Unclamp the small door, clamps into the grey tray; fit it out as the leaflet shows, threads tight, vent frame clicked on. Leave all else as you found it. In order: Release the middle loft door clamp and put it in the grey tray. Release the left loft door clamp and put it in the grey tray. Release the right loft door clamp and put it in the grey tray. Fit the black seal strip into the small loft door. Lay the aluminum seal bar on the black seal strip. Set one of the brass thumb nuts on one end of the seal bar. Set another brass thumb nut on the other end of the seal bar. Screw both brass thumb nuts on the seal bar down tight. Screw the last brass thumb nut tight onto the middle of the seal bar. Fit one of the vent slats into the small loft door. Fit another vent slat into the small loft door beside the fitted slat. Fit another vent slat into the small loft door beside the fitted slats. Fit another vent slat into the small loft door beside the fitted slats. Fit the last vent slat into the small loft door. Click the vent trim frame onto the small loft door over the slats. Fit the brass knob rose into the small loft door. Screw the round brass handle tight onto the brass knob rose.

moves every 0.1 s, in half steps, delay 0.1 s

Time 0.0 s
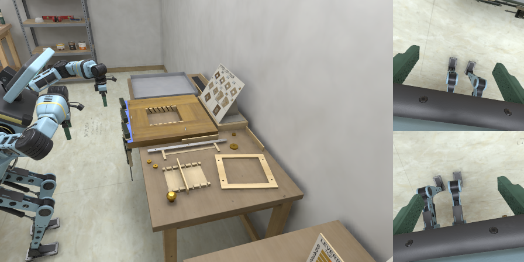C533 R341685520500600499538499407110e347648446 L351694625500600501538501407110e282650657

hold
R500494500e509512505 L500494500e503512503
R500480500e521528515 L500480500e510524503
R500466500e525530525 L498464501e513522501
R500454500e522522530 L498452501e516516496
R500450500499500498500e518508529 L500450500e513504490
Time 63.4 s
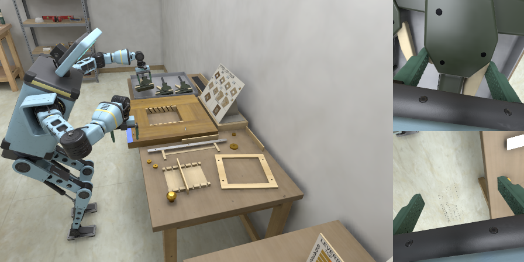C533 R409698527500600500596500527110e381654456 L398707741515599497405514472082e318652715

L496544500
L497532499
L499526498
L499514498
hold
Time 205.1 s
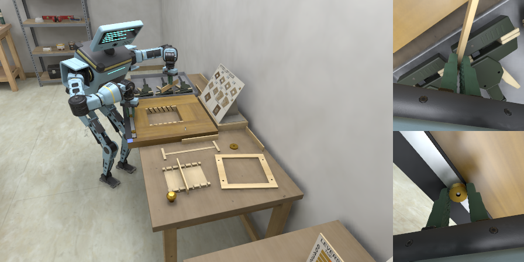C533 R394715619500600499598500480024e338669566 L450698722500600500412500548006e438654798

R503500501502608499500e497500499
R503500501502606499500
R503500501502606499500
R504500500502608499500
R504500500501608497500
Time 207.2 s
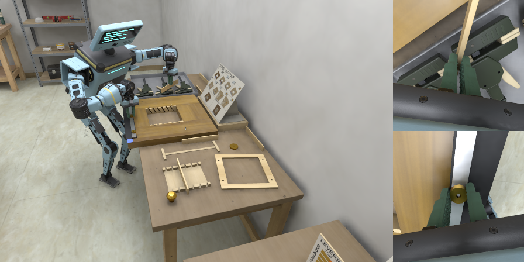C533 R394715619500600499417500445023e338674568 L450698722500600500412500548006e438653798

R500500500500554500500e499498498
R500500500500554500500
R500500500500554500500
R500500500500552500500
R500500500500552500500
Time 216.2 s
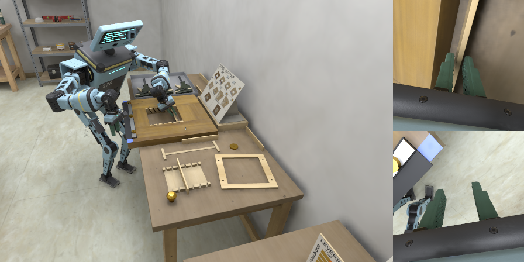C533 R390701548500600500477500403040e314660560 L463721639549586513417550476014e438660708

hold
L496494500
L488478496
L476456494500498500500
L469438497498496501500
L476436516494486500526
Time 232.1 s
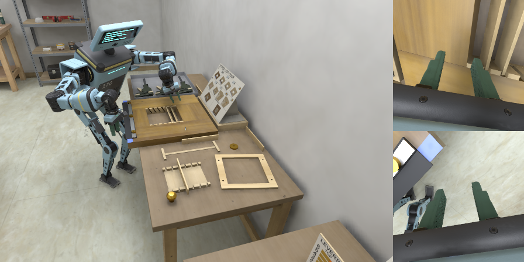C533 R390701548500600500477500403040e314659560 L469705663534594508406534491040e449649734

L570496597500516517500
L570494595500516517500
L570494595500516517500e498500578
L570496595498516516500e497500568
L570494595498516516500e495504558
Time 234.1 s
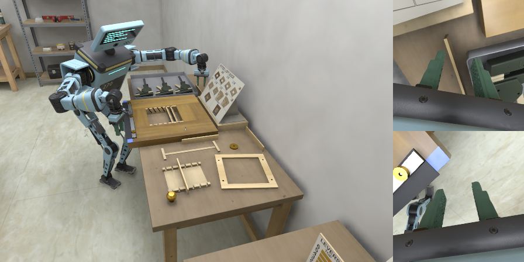C533 R398701548501600500482500402040e320660557 L511701727501600499402501520040e449652770

B529476559
L501500497 B532474567
B534473572
B534473573
B533473570
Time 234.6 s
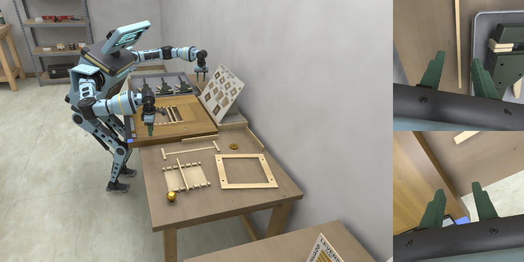C533 R444701551500600500506500400040e363660542 L511701752500600499400500495040e440652779

B531475565
B528478557
B522482547
B516487535
B509492521
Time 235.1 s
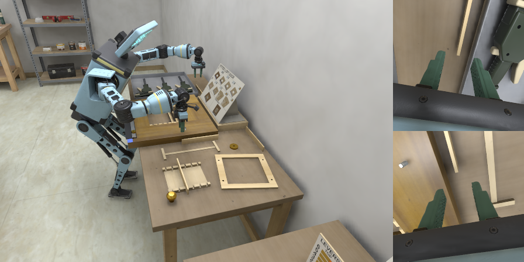C533 R483702564500600500528501404040e409660538 L505701775500600499404500474040e428652786

hold
hold
hold
hold
hold
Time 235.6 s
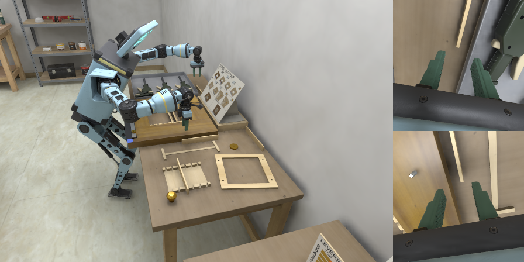C533 R487701566500600500530500405040e416660538 L503701778500600499404500472040e426652787

hold
hold
R515506505500500500480 L504506483500500500484
R533516508 L510516466
R553528514 L517526446
R567534519500502500500 L520530430
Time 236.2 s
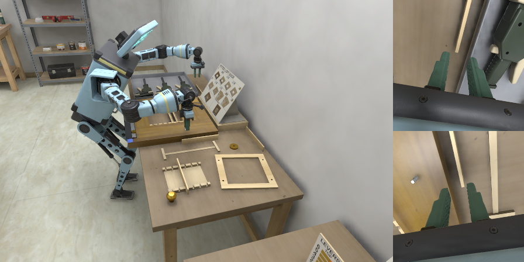C533 R490703567500600500530500405020e419660540 L504703774500600499404500471024e428653785

R573536521 L521532423
R570536520500502500500 L522534425500502500500
R555538513 L517534440
R536538510 L512536459
R519538503 L506538478e508510486
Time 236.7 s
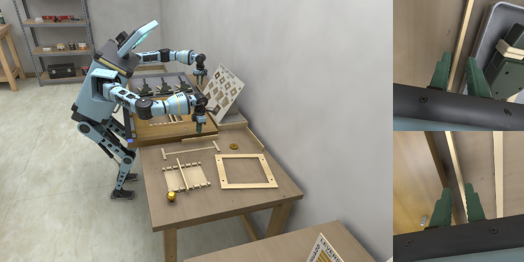C533 R508713572499600501529501404020e433664555 L510712755500600499404500472024e435657776

R507536502 L503538490
R502534499 L499534498502500499500
R500528500 L500530500
R500516500e497502499 L500518500500500500500
Re499494498 L500506500
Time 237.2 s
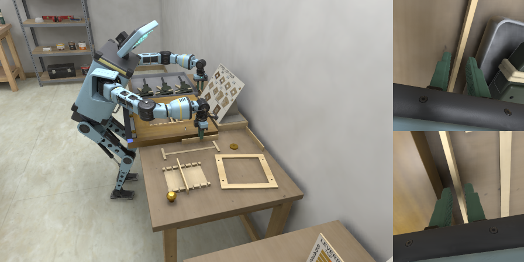C533 R510722572500600500529500404020e434668557 L510721752500600500404500472024e436661773

hold
R498500501500502500480 L500500500500500500476
hold
hold
hold
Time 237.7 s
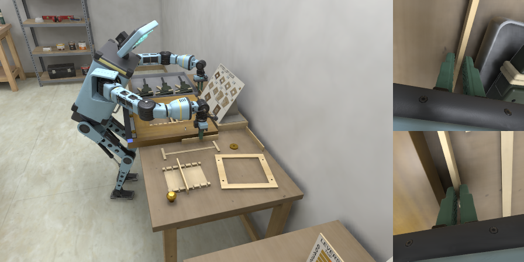C533 R510723572500600500528500404006e434667557 L510722752500600500404500472007e436661773

hold
hold
R500480500 L500486500
R500456500 L500468500
R500434500 L500448500
R499424503500498500500 L498436501
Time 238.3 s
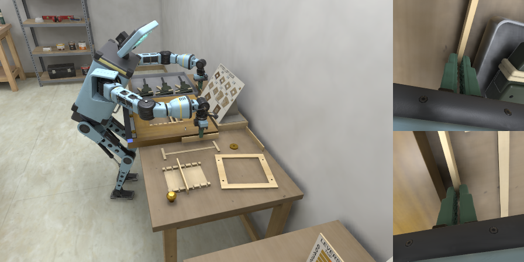C533 R510718572500600500528500404006e434665557 L510719752500600500404500472006e436660774

R494422522499490496500 L500430500
R483434545497482493500 L500434500
R473462573496470489500 L500450500
R465486597494460485500e488498485 L500466500
R459500610494456485500e493502492 L500484500
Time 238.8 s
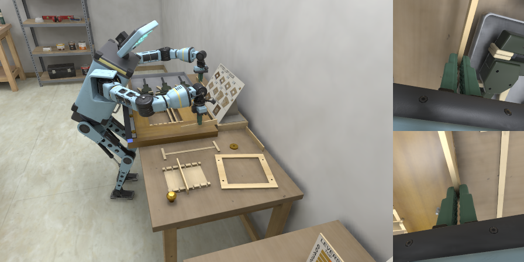C533 R507701582506600499541496409006e433659554 L510702752500600500404500472006e436653773

R460500612496456484500e500504500 L500494500
R460504612496456484500e508506510
R460502612493456483500e513502516
R460500612491456482500
R460500612489456483500
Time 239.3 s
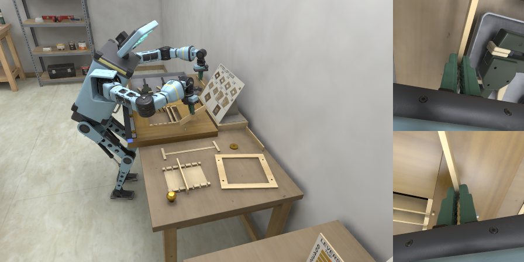C533 R496701612522597498573482434006e434660555 L510700752500600500404500472006e436652773

R460502612487456484500
R461500610485458484500
R461498610485458484500
R461500610485458482500e535486572
R462500605485460482500
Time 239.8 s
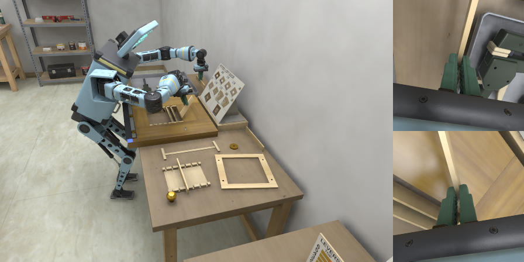C533 R485701643538592499588463471006e443660570 L510700752500600500404500472006e436652773

R465498597488464485500
R473500575489474489500
R484500547493484492500
R493500520499492496500
R498500505500496500500
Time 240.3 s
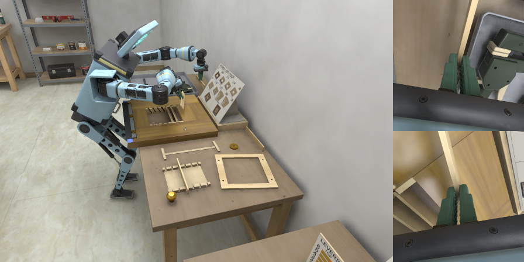C533 R477701665550587501587450501006e449658588 L510700752500600500404500472006e436652773

hold
hold
hold
B498498502
B494493504
B489487508
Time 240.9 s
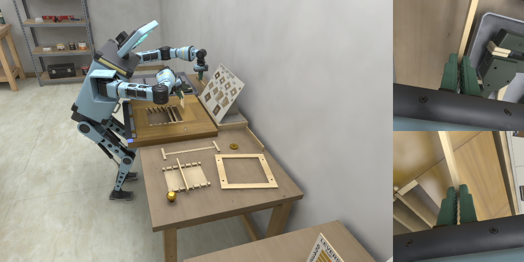C533 R477701666550587502587450503006e449658588 L510700752500600500404500472006e436652773

B485482511
B481478514
B478474516
B475470519
B473467521
